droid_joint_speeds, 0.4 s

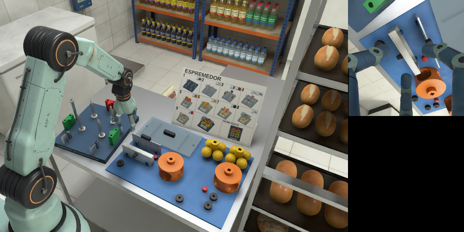R joints -3 20 110 -1 39 62, 450 25 185, 4 0 -100, 53 -85 2, 52, tips 0 -34 146, 30 17 147, -29 17 146. Torso joints 273. Base. Camera -236 -592 1022, 65 37 -66, 50 -87 1

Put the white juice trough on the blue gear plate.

[0.26, 0.20, 0.29, 0.09, -0.49, -0.28, 0.63, 0.000, 0.000, 0.000, 0.000, 0.000, 0.000, 0.000, 0.000, 0.000, 0.000, 0.000, 0.000, 0.000]
